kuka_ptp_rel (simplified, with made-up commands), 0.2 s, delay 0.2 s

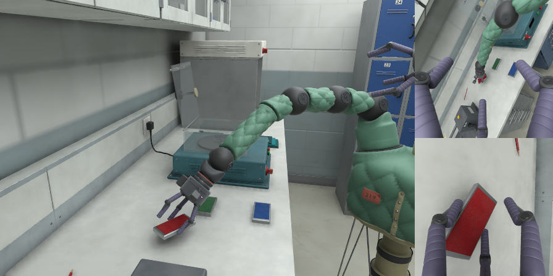R joints 8 74 -1 48 130 -14 -59, 889 -260 62, 72 -6 -70, 69 -5 72, 74. L joints 0 -6 16 103 55 64 56, 467 51 497, 21 -91 -35, -95 -9 -31, 102. Torso joints 325. Camera 1222 467 585, -51 -80 -31, -84 54 1

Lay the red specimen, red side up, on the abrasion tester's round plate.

R: PTP_REL {A1 0.77, A2 -10.70, A3 7.99, A4 3.67, A5 -8.81, A6 -1.12, A7 10.59}
R: GRIP(34.9)
L: PTP_REL {A1 0.01, A2 0.05, A3 0.00, A4 -0.04, A5 0.00, A6 0.01, A7 0.00}
